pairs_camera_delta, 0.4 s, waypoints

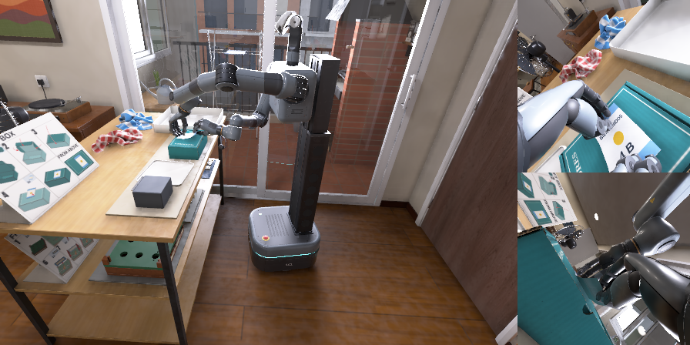R -336 -221 1431, -72 16 68, -62 -60 -51, 0, tips 17 38 123, 24 55 125, 6 52 125, -13 47 120. L -421 -216 1447, 6 85 52, 95 10 -28, 4, tips 17 -36 123, 24 -56 124, 6 -57 124, -14 -58 121. Base. Camera 679, 4 -85 -52

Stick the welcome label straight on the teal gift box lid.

R: position x=-2 y=+1 z=+1 rotation rx=+0.0 ry=+0.1 rz=-0.1 grip=+20 thumb thumb_x=+0 thumb_y=-13 thumb_z=+0 index index_x=+1 index_y=+10 index_z=+0 middle middle_x=+0 middle_y=+13 middle_z=+0 ring ring_x=-1 ring_y=+15 ring_z=+1 | L: position x=+0 y=+7 z=+3 rotation rx=-0.2 ry=+0.3 rz=-0.4 grip=+7 thumb thumb_x=+0 thumb_y=+0 thumb_z=+0 index index_x=+1 index_y=-8 index_z=+3 middle middle_x=+0 middle_y=-5 middle_z=+3 ring ring_x=+0 ring_y=-1 ring_z=+0 | base forward=+0 left=+0 turn_left=+0.0
